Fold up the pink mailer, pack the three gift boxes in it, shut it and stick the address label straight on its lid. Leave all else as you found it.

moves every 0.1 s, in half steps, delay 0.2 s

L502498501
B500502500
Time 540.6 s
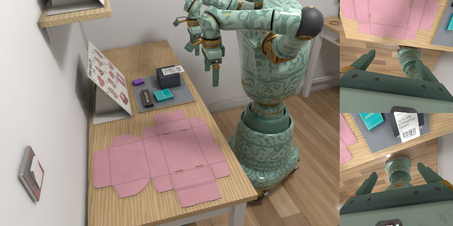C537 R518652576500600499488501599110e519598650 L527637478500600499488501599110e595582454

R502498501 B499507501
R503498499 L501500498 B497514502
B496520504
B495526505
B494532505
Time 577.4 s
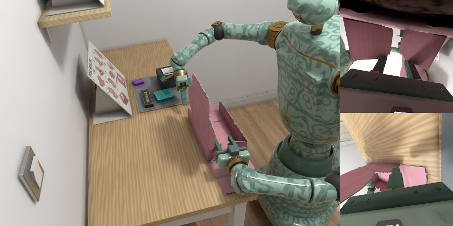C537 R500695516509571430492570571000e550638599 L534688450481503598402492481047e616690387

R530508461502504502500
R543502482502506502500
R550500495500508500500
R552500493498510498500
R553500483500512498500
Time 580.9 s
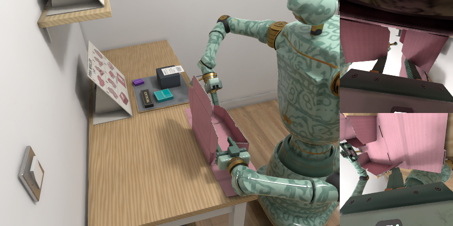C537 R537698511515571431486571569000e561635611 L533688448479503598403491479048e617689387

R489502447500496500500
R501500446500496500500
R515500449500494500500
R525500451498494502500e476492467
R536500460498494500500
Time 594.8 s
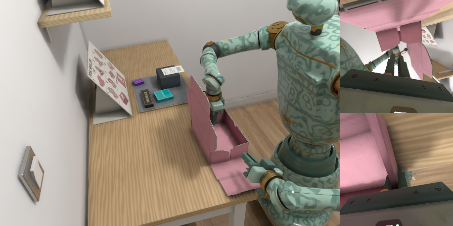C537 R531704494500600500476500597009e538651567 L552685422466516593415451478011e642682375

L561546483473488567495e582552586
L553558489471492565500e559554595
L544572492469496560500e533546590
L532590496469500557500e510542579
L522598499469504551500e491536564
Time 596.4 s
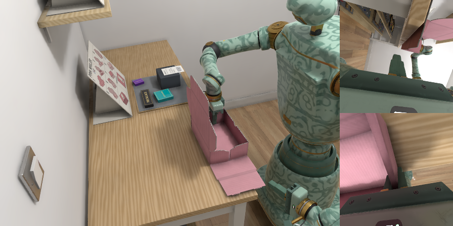C537 R531704495500600500477500597009e538651567 L572714414446511584494401509000e664699405

hold
L464496498502500502500
L432492497
L432480499
L450464499500502502500e457504486
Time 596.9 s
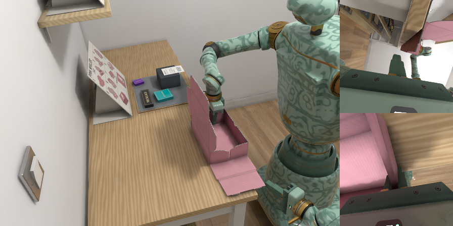C537 R531704495500600500477500597009e538651567 L567713414446509584495400508000e661700404

L472444505500508502500e471494477
L489428511498514498530e484484463
L495424524496518498500
L492432538496522498540
L487442551496524500529
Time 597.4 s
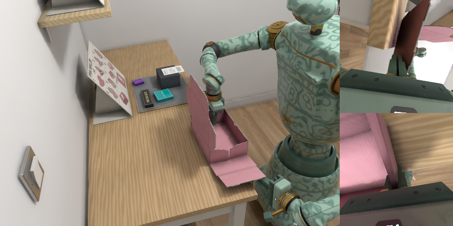C537 R531704495500600499477501597009e538651567 L558700416453511587495401509018e651699397

L485454561496522500523
L485466563496518498500e456500494
L485476563492516498500e456502500
L485486557484514495500e456496494
L485490549476510493503
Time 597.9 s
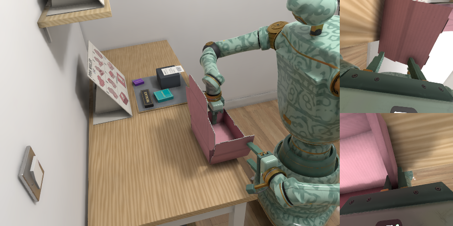C537 R531704495500600499477501597009e538651567 L555687431471516594495401515065e641696390

L488496537462506490500
L489502525449504487500
L489508519443502485500e438450457
L485514515439500485496e426448466
L483516511437500485500e415442474
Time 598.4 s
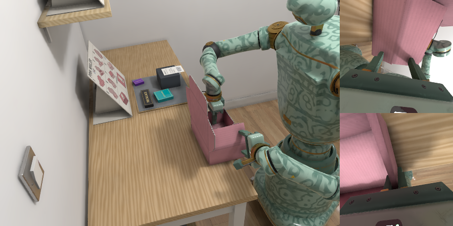C537 R531704495500600500477500597009e538651567 L551686441481550585489413548068e628690383

L484518507437500485494e409438483
L484522503439500485500e408438497
L484526499439500485491e407438509
L484530495439500485500e411440519
L486534493441500485490e420446528
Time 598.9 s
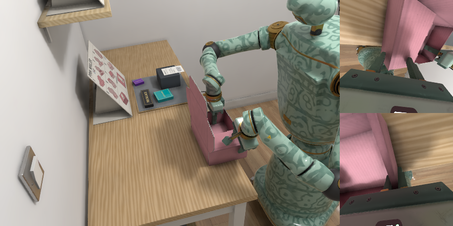C537 R531704495500600501477499597009e538651566 L547691443490590542480457588049e605674378

L489544489452500490500
L493554488468500492488
L499536490484500495500
L500516494496500500489
L503506490500498500500
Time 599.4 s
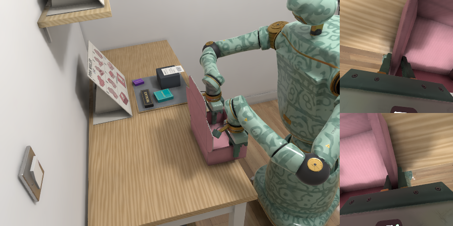C537 R531704495500600501478499597009e538650567 L544701440500600500478499597028e588663384

L505506488500498498490
L505506488498498498490
L505506488496498498490
L503506488496498498491
hold
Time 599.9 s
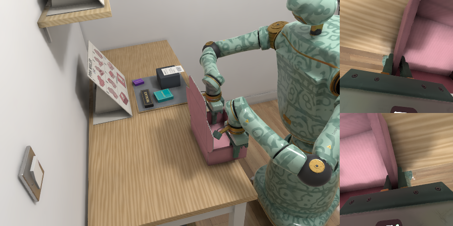C537 R531704495500600501477499597009e538650566 L544701439499600501478498597016e589663383

L502512496498498498496
L502516496
L502520496
L502524496
L502528494
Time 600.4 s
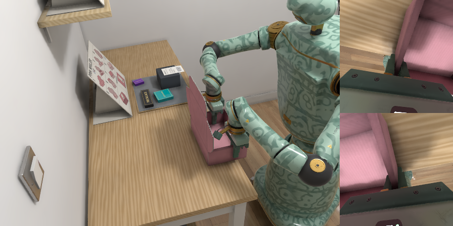C537 R531704495500600501478499597009e538650566 L544701438499600500477500597010e589663383

L502528494
hold
hold
hold
R502504500e502496506 L502508498e504494496
R504490500e502464506 L502494498e501452486
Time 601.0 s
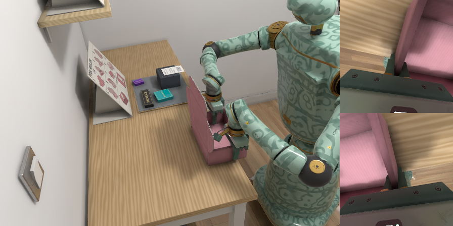C537 R531704495500600501478499597009e538650566 L544703438499600499478501597010e589664383

R504470500498498500500e504434504 L502474498e501414482
R504448500e508418502 L502452498e501396486
R504442500e510420503 L504446500e502402492
R502450500e512430503 L502452500e504416498
R502458500e512440503 L500460500e506430502
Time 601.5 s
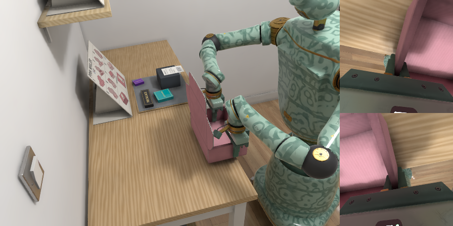C537 R531699495500600502478498597009e538638566 L544698438499600499478500597009e589649380

R502460500e512444503 L500460500e506434502
R504462500e512448503 L502462500e506438502
R502466500e512452501 L500468500e506440504
R502478500e512460501 L500480500e506450506
R502492500496498498500e506478500 Le504470502
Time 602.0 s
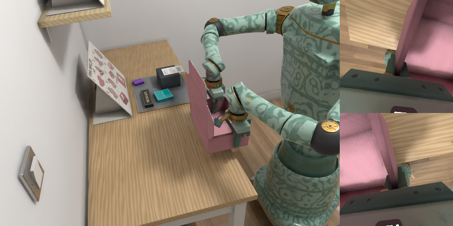C537 R531687495500600501478499598009e541620565 L545686437499600499478501597009e590628381

hold
hold
hold
hold
hold
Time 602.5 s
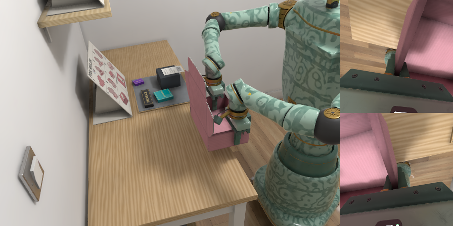C537 R531684495501600502478499597009e542615564 L544684437500600499478501597009e590621382

L500500500 B502498500
B505494500
B508491500
B511488500
B514485500
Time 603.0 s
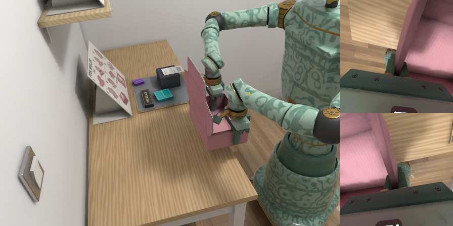C537 R530684495501600502478498597009e541614565 L544683438500600499478501597009e589621383

B517482500
B519480499
B520478499
B522476500
B523475500
